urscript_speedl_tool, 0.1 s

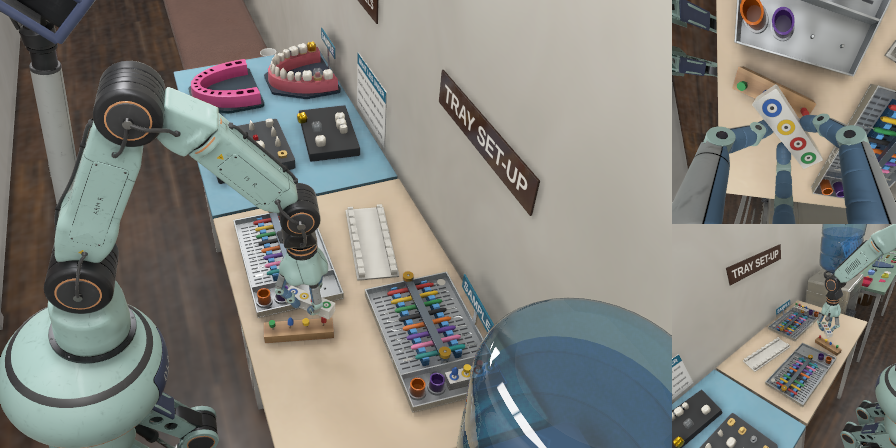R -82 1052 918, 1 100 0, 100 -1 0, 30, tips 0 -21 146, 25 14 147, -17 9 146. Base. Camera 1168, -1 67 74, 100 2 0

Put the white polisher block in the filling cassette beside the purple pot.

speedl(in_tool([0.097, 0.022, 0.013, 0.01, 0.02, -0.69]), a=5)
rq_move(227)
set_thumb([0.000, 0.000, 0.000])
set_index([0.000, 0.000, 0.000])
set_middle([0.000, 0.000, 0.000])
set_base([0.000, 0.000, 0.00])
